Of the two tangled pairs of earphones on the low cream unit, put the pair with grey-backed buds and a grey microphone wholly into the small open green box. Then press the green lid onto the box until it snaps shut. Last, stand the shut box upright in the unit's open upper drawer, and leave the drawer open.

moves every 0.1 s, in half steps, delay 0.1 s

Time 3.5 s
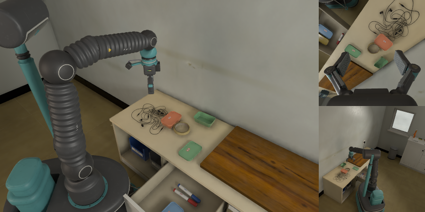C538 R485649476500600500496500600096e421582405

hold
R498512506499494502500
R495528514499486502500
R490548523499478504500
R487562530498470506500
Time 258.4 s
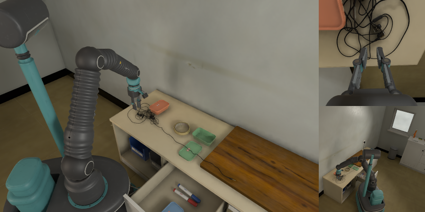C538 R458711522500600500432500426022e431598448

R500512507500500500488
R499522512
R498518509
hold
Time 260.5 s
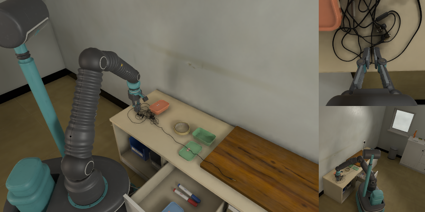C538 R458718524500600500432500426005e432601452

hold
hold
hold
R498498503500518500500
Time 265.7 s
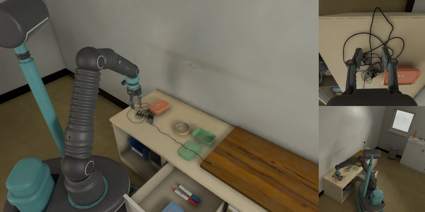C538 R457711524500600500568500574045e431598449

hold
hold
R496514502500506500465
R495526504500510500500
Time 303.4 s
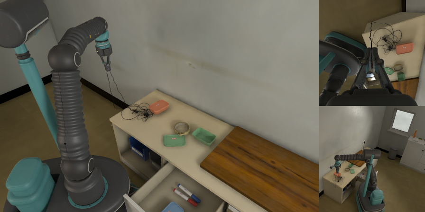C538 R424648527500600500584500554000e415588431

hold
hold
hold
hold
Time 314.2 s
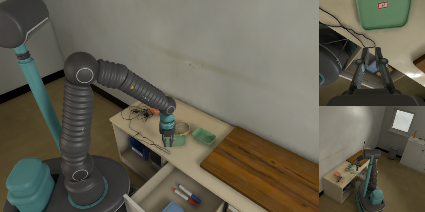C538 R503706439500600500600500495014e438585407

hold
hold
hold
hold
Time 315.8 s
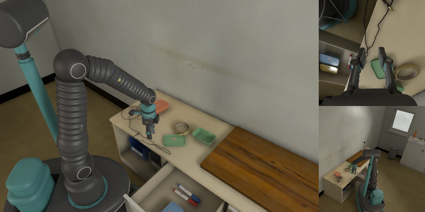C538 R480707458500600500521500598030e429583410

R451500541500414500500
R454500537500420500500
R460500532502428501500
R465502529502434501500
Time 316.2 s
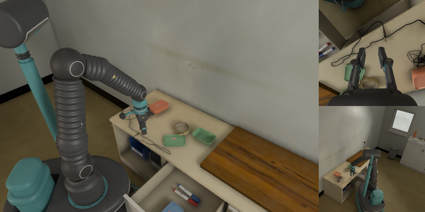C538 R470707467501600500461501592030e426583412

R468502528500440500500
R471502525499448502500
R482500514500468503500
hold
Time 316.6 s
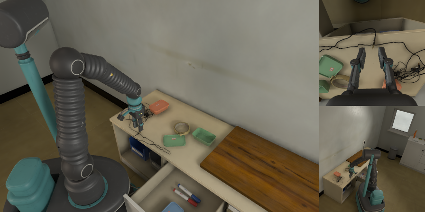C538 R464708472500600499427501569030e425583414

hold
R500500500
R501500506500502500540
R503500525500500500540
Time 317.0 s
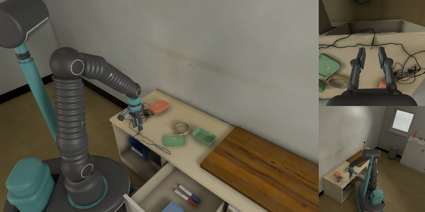C538 R464708472500600500426500568030e425583414

R507500550500500500540
R510500576500500500540
R512500593501500498540
R513504601501500498540
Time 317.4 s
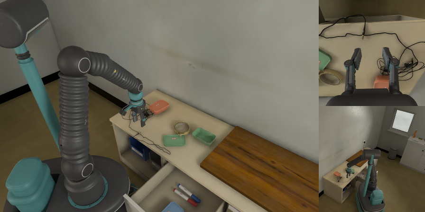C538 R465708485500600500426500568059e428585420

R515510602500500500528
R518516597
R521520591
R517518573
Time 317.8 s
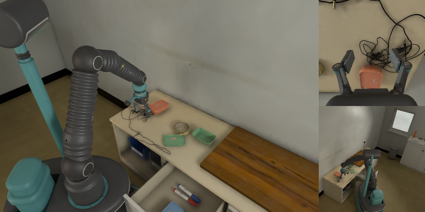C538 R469710505500600499426501567088e433592436

R513512553
R506504528
R503502510
hold
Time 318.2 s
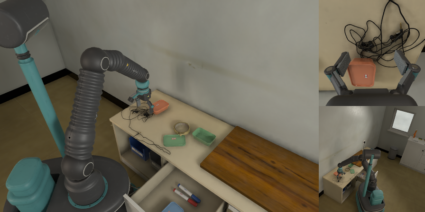C538 R471712515500600499426500568096e437598445

hold
hold
hold
R497494488500478500460
R494488475500454500460
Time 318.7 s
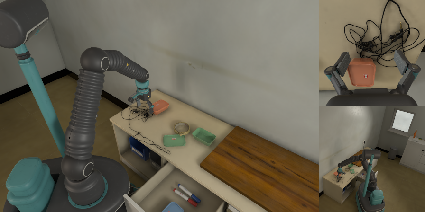C538 R471712515500600500425500566096e437598445

R494482468500440500460
R493484467500434500500
R492486464500428500460
R490488460500422500460
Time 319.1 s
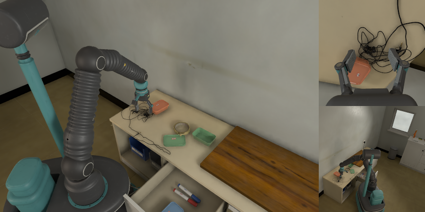C538 R469709508500600500404500527065e435594440

R490486457500416500464
R488488453500410500500
R489492446500404500500
R487494442500400500500
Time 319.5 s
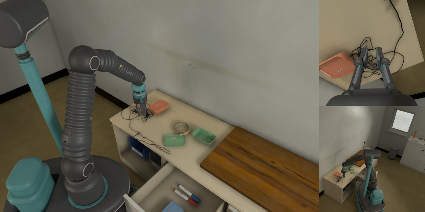C538 R467707499500600501406500466018e432590432

R487498442498398499500
R487502445498398499500
R490508447499400502500
R491510450499404502500
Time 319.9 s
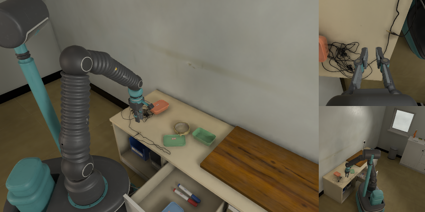C538 R464707487500600501454501411018e428586423

R490512454500412500500
R490512460500418500500
R492512464498424499500
R492512464498430499500
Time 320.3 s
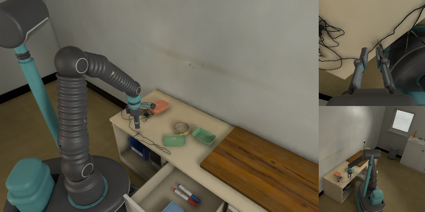C538 R463710477500600500515500401018e426585418

R493514467500438500500
R494516472500446500500
R497520485500466500500
R498526493500486500500
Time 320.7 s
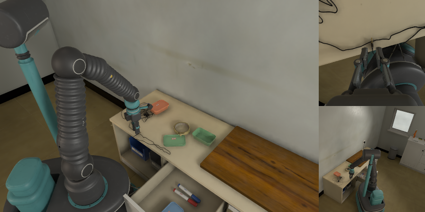C538 R461713471500600500554500416018e425584416

R500530500
R500528500500500500482
R500516500
hold
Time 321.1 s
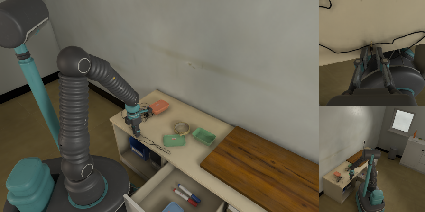C538 R461718471500600500557500418018e428585419

hold
hold
hold
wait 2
R508470496500518500500
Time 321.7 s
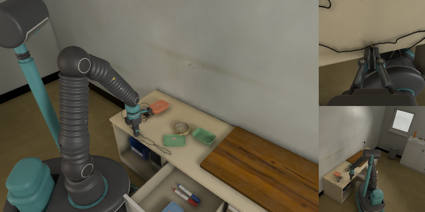C538 R461718471500600500557500418005e428585420

R515436497500534500500
R516416499500542500500
R509412505500542500500
R503406510500546500500
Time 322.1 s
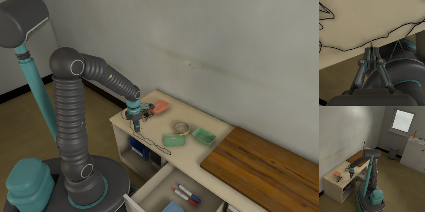C538 R463708470500600501539500408005e424583412

R495400516499548502500
R486398525499552502500
R479396534499556502500
R469392544500560500500
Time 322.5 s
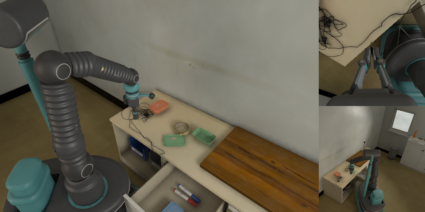C538 R462687474500600500505500400005e417581403

R457392556500562500500
R448394568499566502500
R439400579499568502500
R431410590502572501500
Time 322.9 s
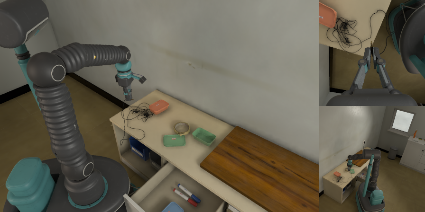C538 R454664485501600500461500408005e414581400

R423422600502572501500
R419440609500574503500
R417456615500574503500
R416474619502572501500
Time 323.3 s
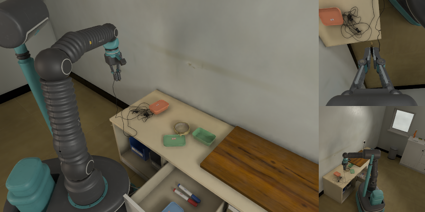C538 R439647505501600500420500440005e416582411

R416490619502570501500
R420508617502568501500
R423522613502566501500
R431534603502562501500
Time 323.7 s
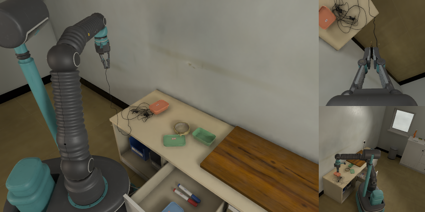C538 R422643529501600500401500488005e415588433

R437542595502558501500
R443550587502554501500
R447558578502550501500
R453562567502546501500
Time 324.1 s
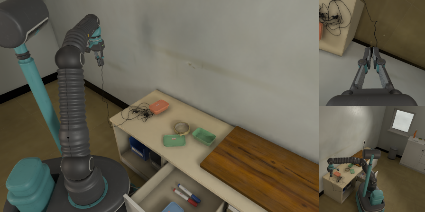C538 R409651549500600500405500530005e411599453

R461564561500544500500
R466564554500542500500
R471560544502538501500
R482538524503524500500
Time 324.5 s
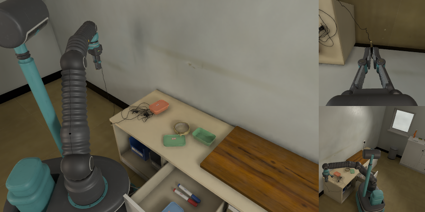C538 R400664562500600499420501559005e407610466

R494514508
hold
hold
hold
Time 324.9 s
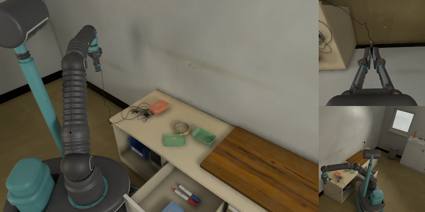C538 R398669565500600500426500568005e406612469

hold
hold
hold
hold
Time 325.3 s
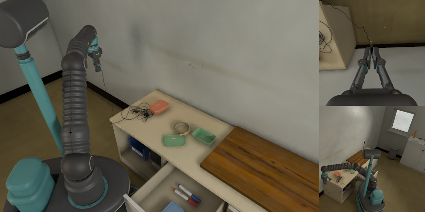C538 R398669565500600500426500568005e406612469

hold
hold
hold
hold
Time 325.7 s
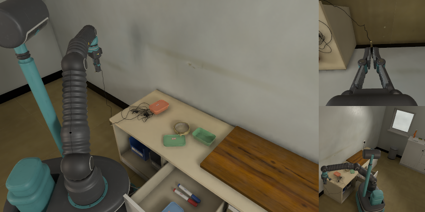C538 R398669565500600500426500568005e406612469

hold
hold
hold
hold
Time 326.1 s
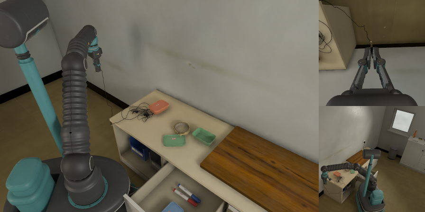C538 R398669565500600500426500567005e406612469

hold
R491480483503504502500
R480460464508506503500
R471438445515508504500
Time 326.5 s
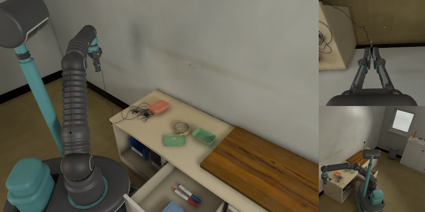C538 R397668564500600501427499568005e406611467

R468434437515510504500
R462424431516512505500
R462426431516512505500
R466422433516512505500
